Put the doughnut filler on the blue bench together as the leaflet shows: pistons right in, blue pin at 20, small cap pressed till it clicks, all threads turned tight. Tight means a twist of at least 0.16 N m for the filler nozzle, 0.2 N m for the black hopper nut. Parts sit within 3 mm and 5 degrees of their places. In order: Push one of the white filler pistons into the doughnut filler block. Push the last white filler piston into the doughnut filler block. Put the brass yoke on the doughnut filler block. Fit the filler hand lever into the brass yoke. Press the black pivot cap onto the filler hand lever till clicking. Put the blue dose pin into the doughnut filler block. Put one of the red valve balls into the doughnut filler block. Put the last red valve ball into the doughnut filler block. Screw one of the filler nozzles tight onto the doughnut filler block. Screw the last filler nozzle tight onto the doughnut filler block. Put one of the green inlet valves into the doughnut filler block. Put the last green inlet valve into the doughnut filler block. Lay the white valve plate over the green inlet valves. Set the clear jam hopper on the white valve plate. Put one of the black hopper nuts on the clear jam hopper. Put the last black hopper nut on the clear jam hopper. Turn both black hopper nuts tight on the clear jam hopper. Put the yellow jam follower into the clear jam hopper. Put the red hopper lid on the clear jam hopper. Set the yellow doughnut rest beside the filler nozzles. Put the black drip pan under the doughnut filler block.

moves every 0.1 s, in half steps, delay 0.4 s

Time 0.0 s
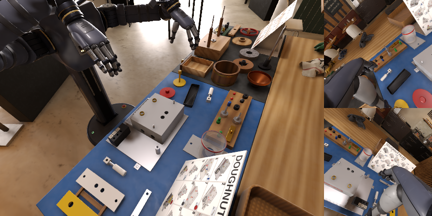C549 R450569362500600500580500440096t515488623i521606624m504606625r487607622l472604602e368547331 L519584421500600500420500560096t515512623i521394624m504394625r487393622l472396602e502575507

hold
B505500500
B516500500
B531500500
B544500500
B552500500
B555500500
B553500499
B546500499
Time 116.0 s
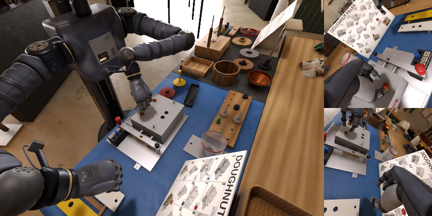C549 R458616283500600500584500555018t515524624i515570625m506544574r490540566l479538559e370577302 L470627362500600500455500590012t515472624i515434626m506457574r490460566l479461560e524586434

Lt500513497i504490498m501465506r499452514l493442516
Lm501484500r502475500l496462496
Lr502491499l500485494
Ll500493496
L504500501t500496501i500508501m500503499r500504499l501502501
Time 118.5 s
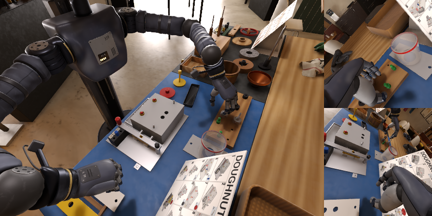C549 R458616283500600500584500555018t515524624i515570625m506544574r490540566l479538559e370577302 L558626359499600500438499578046t515483624i521423626m504423625r488422622l472420609e533582458

L517532498
L504532499
L498520500
L498508500
hold
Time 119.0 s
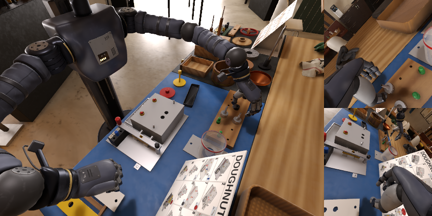C549 R458616283500600500584500555018t515524624i515570625m506544574r490540566l479538559e370577302 L580629358500600500434500575046t515483624i521423626m504423625r488422622l472420609e530583449

hold
L500512502
L500526502
L502536502502500500500
L500536502
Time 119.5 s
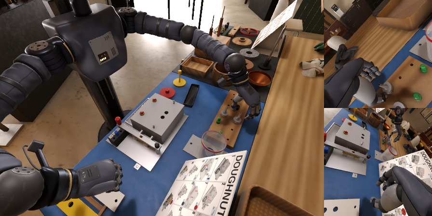C549 R458616283500600500584500555018t515524624i515570625m506544574r490540566l479538559e370577302 L580634357500600500434500575046t515483624i521423626m504423625r488422622l472420609e530585449

L500534500
L500530500
L500526500e499502496
L500518502e500502500
L500508502
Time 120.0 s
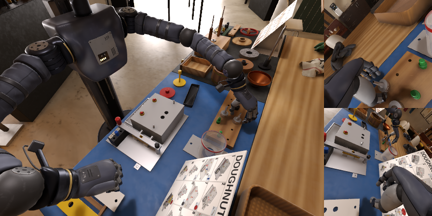C549 R458616283500600500584500555018t515524624i515570625m506544574r490540566l479538559e370577302 L580642358500600501434500575046t515483624i521423626m504423625r488422622l472420609e529589448

Lt500496500i500505500m500504500r500504500l500505500
L502500500t500488500i500512500m500512500r500512500l500512500
Lt500488500i500512500m500512500r500512500l500512500
Lt500490500i500506500m500507500r500507500l500505500
Lt500499499m500500499r500506500l500505500
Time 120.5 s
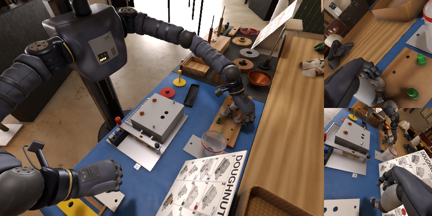C549 R458616283500600500584500555018t515524624i515570625m506544574r490540566l479538559e370577302 L580647358500600501434500575046t515483624i521423626m504423625r488422622l472420609e529591448

Lt501493498i500504499m500502499
Lt501486496i500508498m500504499
Lt501483495i500510497m500505498
L500494500
L500484500t501484496i499511497m501507498r500501500l500502500
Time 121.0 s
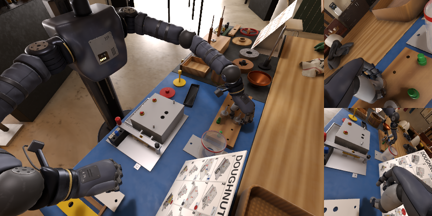C549 R458616283500600500584500555018t515524624i515570625m506544574r490540566l479538559e370577302 L580647358500600500434500575028t515475625i521433626m504432625r488436622l472434609e529591447

L500470500
L500452500
L498440500
L494436501
L489442502
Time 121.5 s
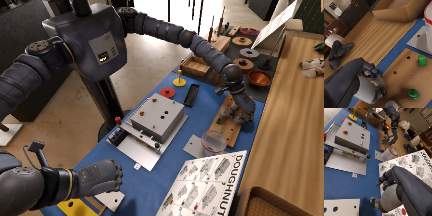C549 R458616283500600500584500555018t515524624i515570625m506544574r490540566l479538559e370577302 L580646358500600501434500575025t515472624i521433626m504432625r488438622l472436609e529590448

L469456501
L444470504e510484529
L421478505e511484535
L403482505
L386488505
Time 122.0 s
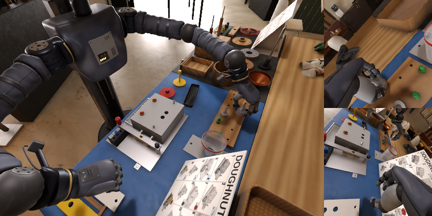C549 R458616283500600500584500555018t515524624i515570625m506544574r490540566l479538559e370577302 L578630358500600500434500575025t515473624i521434626m504432626r488439622l472438609e530584450

L378490505
L374494504
L372498504e499494494
L372500506
L372500506
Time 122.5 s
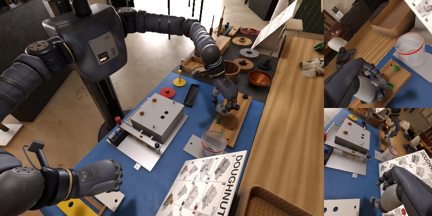C549 R458616283500600500584500555018t515524624i515570625m506544574r490540566l479538559e370577302 L553625359501600500434501575025t515473624i521434626m504432626r488439622l472438609e533581458

L372498504
L372498504
L372498504e481498438
L374498504e475498431
L382496504e469500427
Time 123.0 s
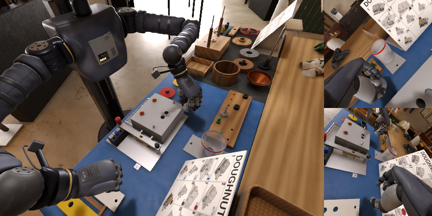C549 R458616283500600500584500555018t515524624i515570625m506544574r490540566l479538559e370577302 L521624360501600500434501575025t515473624i521434626m504432626r488439622l472438609e532581455

L394496505e466502431
L413494505e467500439
L430494503e472486451
L452500502e483476467
L475508501e491484484
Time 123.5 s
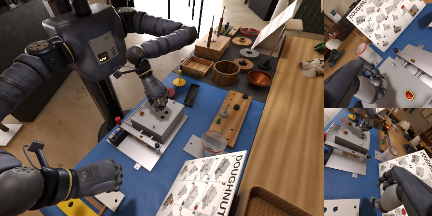C549 R458616283500600500584500555018t515524624i515570625m506544574r490540566l479538559e370577302 L484623362501600500434500575025t515473624i521434626m504432626r488439622l472438609e526582438

L491520502e497500495
L498524502e500508500
L500516500e498510500
Le500500500
L500500500
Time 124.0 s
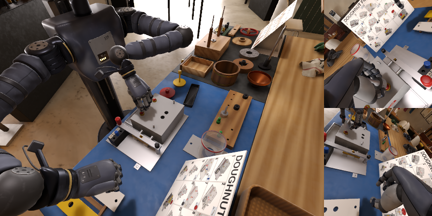C549 R457616283500600500584500555018t515524624i515570625m506544574r490540566l479538559e370577302 L469624362500600500434500575025t515473624i521434626m504432626r488439622l472438609e520579427

hold
hold
L500502502
L498506502500500498500
L498512502
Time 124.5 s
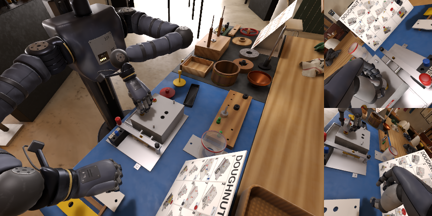C549 R457616283500600500584500555018t515524624i515570625m506544574r490540566l479538559e370577302 L469627362500600500434500575025t515473624i521434626m504432626r488439622l472438609e520580427

L500518500
L500518500
L500516500498504500500
L500510502498522500500
L500502502500540500500
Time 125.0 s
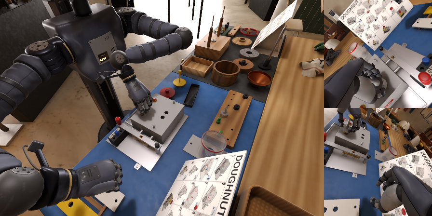C549 R458616283500600500584500555018t515524624i515570625m506544574r490540566l479538559e370577302 L469629362501600500434500575025t515473624i521434626m504432626r488439622l472438609e519580426

L500502502500550500500
L502502502500552500500t499485496i500510497m500507497e527488545
L502502502500550500500
L502502502502550500500
L502502502502552502500
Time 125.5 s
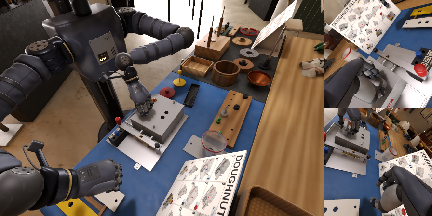C549 R458616283500600500584500555018t515524624i515570625m506544574r490540566l479538559e370577302 L469632362501600500451501587025t516473624i521434625m504433625r488439622l472438609e522582430

L502500502500548502500
L502500502498528502500
L502500500500510500500
hold
hold
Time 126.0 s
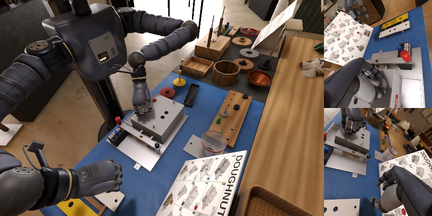C549 R458616283500600500584500555018t515524624i515570625m506544574r490540566l479538559e370577302 L469632363501600499498501600024t516473624i521435625m504433625r488439622l472438609e528579441

Lt499488497i499507498m501505498
Lt500496499i500502499m500502499
Lt500501500i500499500m500499500r500499500l500499500
Lt500502500i500498500m500498500r500497500l500497500
Lt500503500i500497500m500497500r500496500l500496500
L499500504500498500500t500504500i500496500m500496500r500495500l500495500
L488500518500490500500m500498500r500497500l500497500e500494498
L473500531500480500500
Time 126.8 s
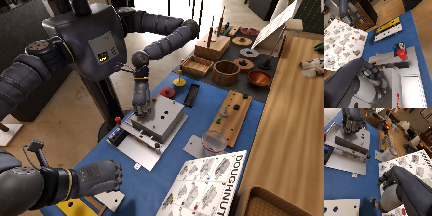C549 R457616283500600500584500555018t515524624i515570625m506544574r490540566l479538559e370577302 L469632363501600499506501600028t516475624i522433625m504432625r488438622l472437609e529579444

L456502521500474500500
L444504502502476502500i500502500m501509499
L473504467502478502500m501512498r502509498
L519504441502476500500r503512498
L552502460500474500500m500500499r502510498
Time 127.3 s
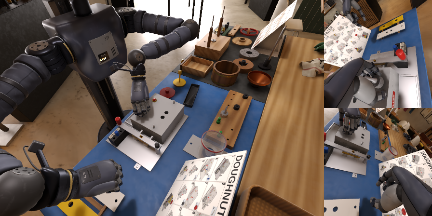C549 R458616283500600501584500555018t515524624i515570625m506544574r490540566l479538559e370577302 L467632366502600499495502600040t516479624i522427626m503420626r487428623l472432609e529578443

L562504496500476500500t499500500i500499500m500497500r500495500l500493500
L562502506500484500500e516494530
L556502506t492496500r499493500e519492535
L521502535498498498500t487488500e515498532
L476502562t490482499e510502521
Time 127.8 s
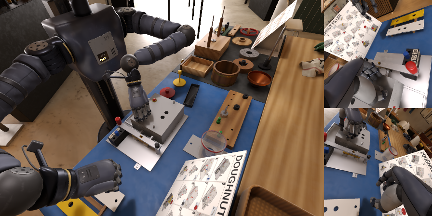C549 R457616283500600500584499555018t515524624i515570625m506544574r490540566l479538559e370577302 L468632357500600500472500596036t522481624i522429626m504430624r489435621l472432609e524581433

L447502543t496492499i499500500
L438498504t500499500
L431500487t502502500i500510499
L436502484t502503500i500511498m502507499
L479500465i500503499m502511498
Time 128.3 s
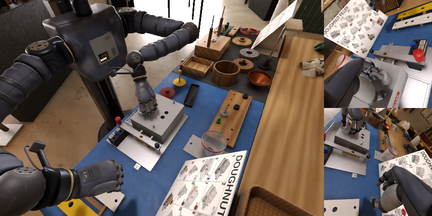C549 R458616283500600501584500555018t515524624i515570625m506544574r490540566l479538559e370577302 L472633367501600499466501594037t513477624i521422626m504428625r488427621l472425609e528580441

L530500447i500499500r502509499e500492498
L558500470m500501500
L561500503m500499501r500501500
L557500509t496499500r500499500
L556500508t492496500
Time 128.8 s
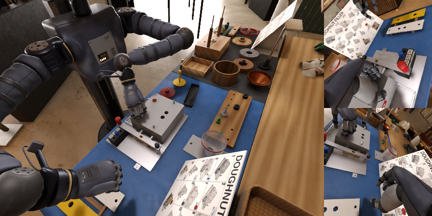C549 R457616283500600500584500555018t515524624i515570625m506544574r490540566l479538559e370577302 L463633359501600500467501594035t515479624i521430625m504429625r487426622l472425609e521582429

L521502535t490487500
L476502562t490482499e510498521
L445500543t495492499
L438498504t499499500
L431500487t502502500i501509500
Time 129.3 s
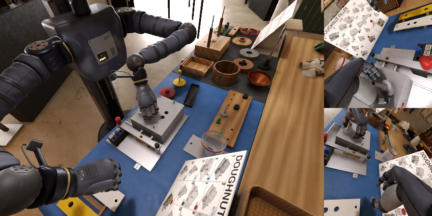C549 R457615284500600500584500555018t515524624i515570625m506544574r490540566l479538559e370577302 L476632360501600500467501594045t519488625i521428625m504428625r488427621l472425609e526581438

L436500484t502503500i501512499
L479500465i501504500m501511498
L530500447i501500500m500505498r501509499
L558498470i500498500m500500499e515490524
L561500503m500499500r500501500
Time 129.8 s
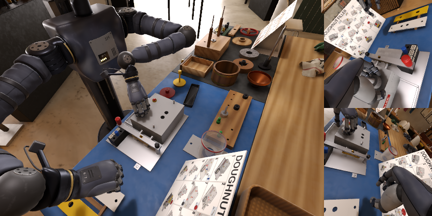C549 R458616283500600501584500555018t515524624i515570625m506544574r490540566l479538559e370577302 L464633364502600499466501594038t514477624i521427626m504421627r486420622l472425609e524581433

L557500509
L556500506t492495500m500499501r500499500
L521502535t488487499
L473502564t491482498
L445500543t496493499e493504486
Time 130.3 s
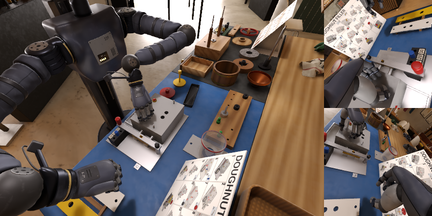C549 R457616283500600500584499554018t515524624i515570625m506544574r490540566l479538559e370577302 L471633358500600500468500595043t526486625i521428625m504428625r487428621l472425609e524581434

L438498502t501500500e476498452
L431500487i501510500
L438502484i500511499m501507498
L481500465t501501500i500503499m501511497
L530498447i500499500r502509499
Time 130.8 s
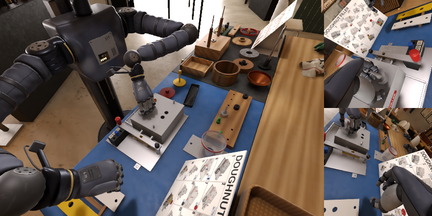C549 R458616283500600500584500555018t515524624i515570625m506544574r490540566l479538559e370577302 L470633366502600499466502594040t512476624i521418626m504425626r487427621l472425609e527582440

L556498470m500501500
L557500503m500499501r500501500e524492540
L536500512e518492531
Lt492497500r500499500
L515502499t487493500
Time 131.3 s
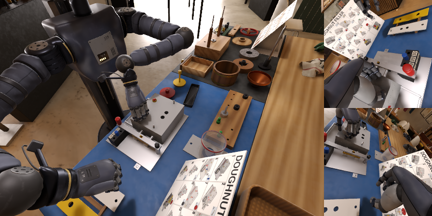C549 R457616283500600500584500555018t515524624i515570625m506544574r490540566l479538559e370577302 L466633357501600500467501595035t515478624i521428625m504429624r488427621l472425609e522582430

Lt489491500
Lt488488499
Lt487484498
Lt488481497
L520500494t491479497
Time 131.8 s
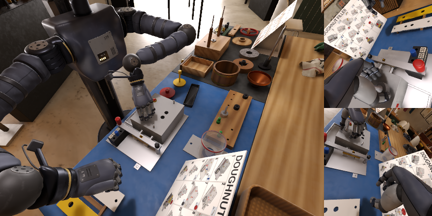C549 R457616284500600500584500555018t515524624i515570625m506544574r490540566l479538559e370577302 L471633359501600500467500595046t522488625i521428626m504428625r488427621l472425609e525581435

L537500490t497478497
L524498512t503480497
L481500557t506493499
L449500562t506507502
L441500524t505511503e483502465
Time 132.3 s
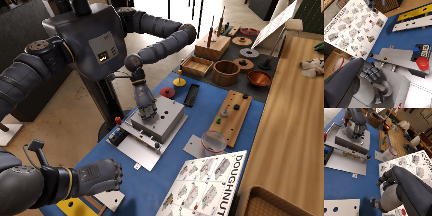C549 R458616284500600500584500555018t515524624i515570625m506544574r490540566l479538559e370577302 L474633359501600500467501594038t505481624i521428626m504428625r488427621l472425609e525581437

L436502492t504509502i500507499e473500445
L430502484i501513498e467502439
L457500474t501502500i500509499m502510498
L507498452i500501500m501510498r502508499
L549498456t500501500i500498501m500502500r501508499
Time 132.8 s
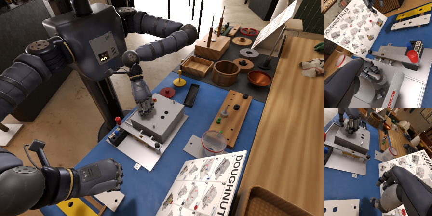C549 R458616283500600500584500555018t515524624i515570625m506544574r490540566l479538559e370577302 L468633366502600499466502594040t514475624i521419626m503421627r488427621l472425609e526582438

L562500489m500499500r500502500
L558500507
L560500505r500499500
L541500519t487492499r500499500e520490537
L504502556t480486499
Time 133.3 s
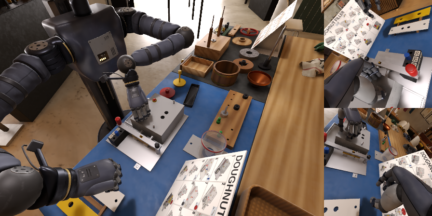C549 R457616283500600500584500555018t515524624i515570625m506544574r490540566l479538559e370577302 L468633357501600500468500595036t519480625i521428625m504429625r488428621l472425609e522582431

R508502500 L468502558t485484498
R500500500 L444500522t497495499
L432500493t502501500
L425500485t503503501i501512499m500501500
L449500472i500512498m502507499
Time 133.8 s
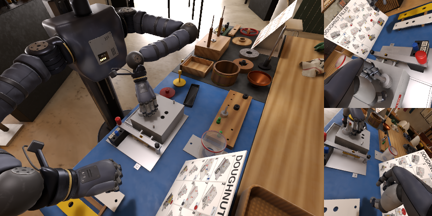C549 R458616283500600500584500555018t515524624i515570625m506544574r490540566l479538559e370577302 L473633366501600499467501594037t513479624i521426626m504428625r488428621l472425609e527581440

R495496503 L501498449i500503499m502511498e490492481
L543498454i500499500m500504499r502507499e508488510
R503500503 L560500489i500497501m500501500r500502500e523490536
L559500509m500499501r499500500e525496545
L562500506m500499500r500499500
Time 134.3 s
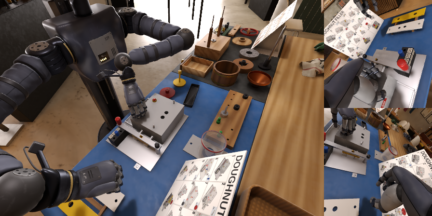C549 R458616283500600500584500555018t515524624i515570625m506544574r490540566l479538559e370577302 L462633361501600500467500594035t514478624i521430625m504427625r487425622l472425609e522583430

L544502522m500499500r500499500
L508502563t476493500
R510500502 L482500562500488500500t480488499
R504500501 L469500520500470500500t494495499
R493500496 L471500483500456498500t501500500e464502430
